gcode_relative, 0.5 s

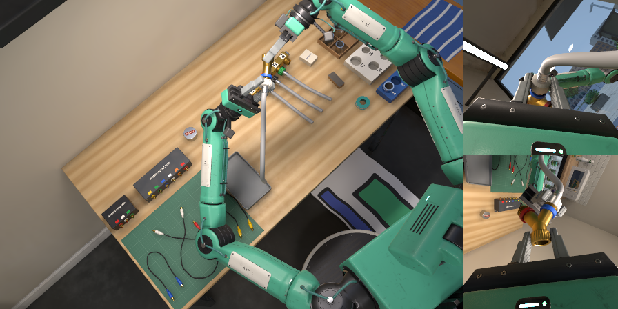R 688 -1 1362, -7 88 -48, -48 39 78, 33. L 635 49 1344, -27 -72 64, -42 -51 -75, 33. Camera 150 370 2332, 35 -12 -93, -57 -82 -11

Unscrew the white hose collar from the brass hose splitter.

T1 G91 G1 X-0.3 Y-0.2 Z0.1 A0.0 B0.0 C0.0 S0.0
T2 G91 G1 X0.0 Y-0.2 Z0.0 A0.0 B0.0 C0.0 S25.0
